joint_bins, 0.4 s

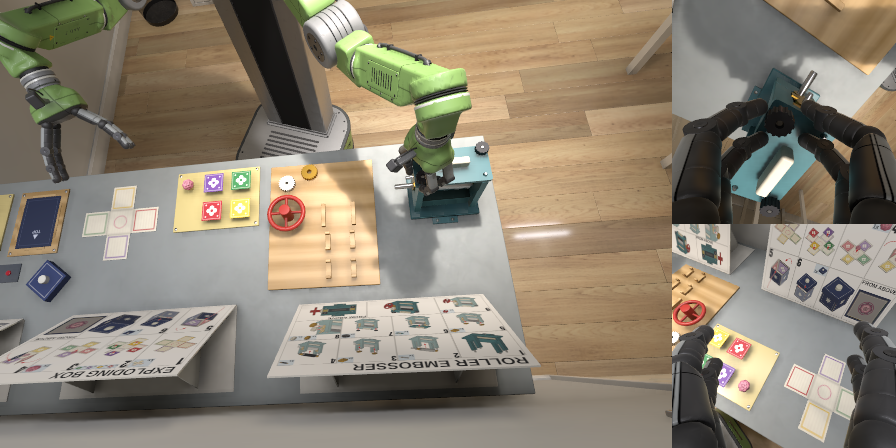R joints -2 -27 70 77 62 -95 78, 566 -43 266, 55 56 -62, 74 -67 5, 126, tips 18 -74 147, 18 74 147, -18 74 147, -18 -74 147. L joints 54 19 38 58 113 156 109, 381 609 174, 0 0 -100, -65 -76 0, 30, tips 18 23 146, 18 -23 146, -18 -23 147, -18 23 146. Torso joints 760. Base. Camera 763 632 918, -29 -21 -94, -31 94 -12

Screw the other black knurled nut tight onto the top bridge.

128 128 128 128 128 128 128 255 128 128 128 128 128 128 128 128 128 128 128 128 110 126 127 133 120 137 144 62 128 128 128 128 128 128 128 128 128 128 131 129 128 128 128 128
